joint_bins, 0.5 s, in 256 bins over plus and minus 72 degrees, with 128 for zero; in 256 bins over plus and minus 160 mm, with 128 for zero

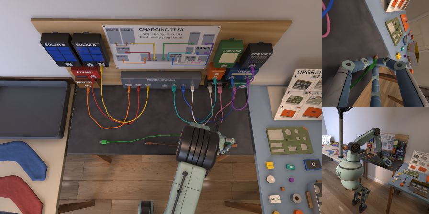R joints 11 48 113 76 -49 49, 431 -287 801, 15 -80 -59, -81 -44 39, 12, tips 0 -16 146, 10 6 144, -13 8 146. Torso joints 263. Base. Camera 178 31 1877, 35 2 -94, 9 -100 1

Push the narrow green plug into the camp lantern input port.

127 127 130 129 127 130 0 128 128 128 128 128 128 128 128 128 128 128 128 128
